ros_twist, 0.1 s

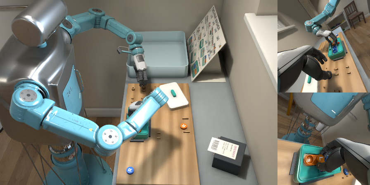R 416 -25 81, 0 0 -100, -81 59 0, 28, tips 16 25 124, 24 68 126, 7 68 125. L 421 197 129, 0 -25 -97, -42 88 -23, 36, tips 15 -22 124, 24 -72 125, 6 -72 125. Base. Camera 513 -891 1067, -7 73 -68, 100 5 -5

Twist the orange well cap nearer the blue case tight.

right_twist: {linear: {x: 0.000, y: 0.000, z: 0.000}, angular: {x: 0.00, y: 0.00, z: 0.00}}
right_gripper: {position: 0.012}
right_thumb: {thumb_x: 0.002, thumb_y: -0.026, thumb_z: 0.001}
right_index: {index_x: -0.007, index_y: 0.017, index_z: -0.006}
right_middle: {middle_x: 0.000, middle_y: 0.000, middle_z: 0.000}
left_twist: {linear: {x: 0.000, y: 0.000, z: 0.000}, angular: {x: 0.00, y: 0.00, z: 0.00}}
left_gripper: {position: 0.036}
left_thumb: {thumb_x: 0.000, thumb_y: 0.000, thumb_z: 0.000}
left_index: {index_x: 0.000, index_y: 0.000, index_z: 0.000}
left_middle: {middle_x: 0.000, middle_y: 0.000, middle_z: 0.000}
cmd_vel: {linear: {x: 0.000, y: 0.000}, angular: {z: 0.00}}
